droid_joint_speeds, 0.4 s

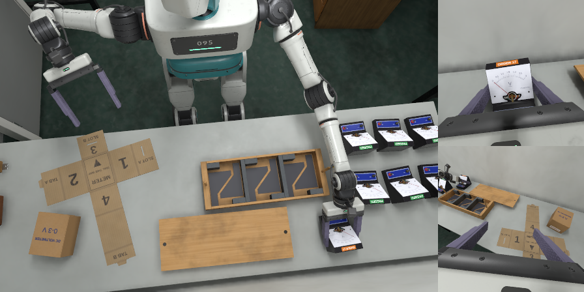R joints 124 119 -76 141 -68 82 13, 320 -351 313, 69 29 -66, 31 -95 -9, 128. L joints 58 28 -32 38 -138 40 -2, 789 424 32, 76 5 -65, 6 -100 0, 99. Torso joints 331. Base. Camera 697 -17 1227, -25 3 -97, 10 99 0

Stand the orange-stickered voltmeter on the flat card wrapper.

[0.00, 0.01, 0.00, 0.00, 0.00, 0.00, 0.00, 0.00, 0.01, 0.04, -0.01, 0.10, -0.02, 0.08, 0.06, 0.34, 0.000, 0.000, 0.000, 0.000]
